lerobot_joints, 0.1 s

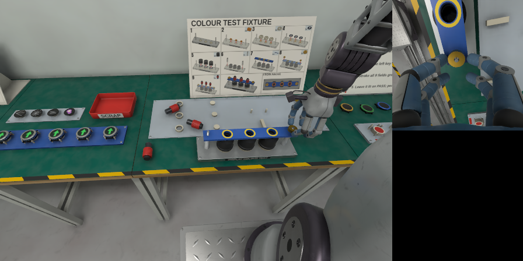R joints 26 17 131 0 32 -18, 645 -176 105, 0 0 -100, 99 -15 0, 31, tips 19 -23 147, 18 23 147, -18 23 146, -18 -22 146. Torso joints 384. Base. Head -4 51. Camera 298 185 546, 63 -4 -78, -7 -100 0
{"j1.pos": 26.5, "j2.pos": 16.9, "j3.pos": 131.1, "j4.pos": 0.2, "j5.pos": 32.1, "j6.pos": -17.8, "grip.pos": 24, "thumb_x.pos": 18.6, "thumb_y.pos": -23.3, "thumb_z.pos": 147.0, "index_x.pos": 18.4, "index_y.pos": 23.4, "index_z.pos": 146.6, "middle_x.pos": -18.4, "middle_y.pos": 22.6, "middle_z.pos": 146.4, "ring_x.pos": -18.4, "ring_y.pos": -22.1, "ring_z.pos": 146.1, "t1.pos": 384.1, "forward.pos": 0.0, "left.pos": 0.0, "turn_left.pos": 0.0, "pan.pos": -3.8, "tilt.pos": 50.8}

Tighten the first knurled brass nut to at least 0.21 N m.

{"j1.pos": 25.8, "j2.pos": 17.5, "j3.pos": 130.0, "j4.pos": 0.1, "j5.pos": 32.6, "j6.pos": -44.4, "grip.pos": 24, "thumb_x.pos": 18.7, "thumb_y.pos": -23.3, "thumb_z.pos": 146.9, "index_x.pos": 18.4, "index_y.pos": 23.0, "index_z.pos": 146.5, "middle_x.pos": -18.4, "middle_y.pos": 22.2, "middle_z.pos": 146.5, "ring_x.pos": -18.4, "ring_y.pos": -21.9, "ring_z.pos": 146.1, "t1.pos": 384.1, "forward.pos": 0.0, "left.pos": 0.0, "turn_left.pos": 0.0, "pan.pos": -3.8, "tilt.pos": 50.8}
